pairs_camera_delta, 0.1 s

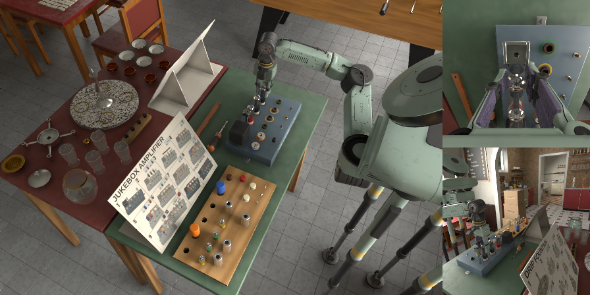R 183 -251 1545, 1 60 80, 89 36 -29, 31. Base. Camera 1189, -2 -61 -79

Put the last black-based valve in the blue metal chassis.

position x=+0 y=+0 z=+0 rotation rx=-0.5 ry=+0.1 rz=-0.1 grip=+12 | base forward=+0 left=+0 turn_left=+0.0
